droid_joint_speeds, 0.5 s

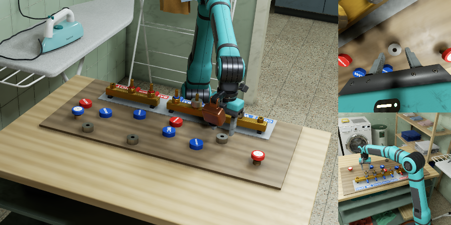R joints -34 12 93 0 75 37, 655 397 62, 0 0 -100, 7 100 0, 56. Base. Camera 2171 1005 1004, -77 -42 -48, -50 86 6

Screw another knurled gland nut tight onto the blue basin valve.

[0.00, 0.02, 0.07, 0.00, -0.08, 0.00, 0.49, 0.000, 0.000, 0.000]
